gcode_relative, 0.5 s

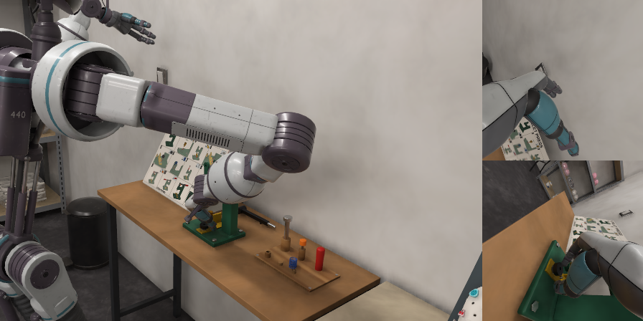R 510 -185 45, 52 -10 -85, 28 96 6, 23, tips 22 28 153, 22 90 155, 9 54 92. L 757 336 644, 48 -84 -27, -71 -55 44, 119, tips 21 14 152, 30 -130 154, 6 -130 154. Base. Camera -735 -1159 837, 78 53 -33, 57 -82 5

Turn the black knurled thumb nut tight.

T1 G91 G1 X-28.9 Y-17.7 Z0.3 A0.0 B0.0 C0.0 S21.3
T1 M100 (thumb) 0.3 1.5 -0.6
T1 M100 (index) -0.9 0.1 0.2
M100 (base) 0.1 -0.1 0.0
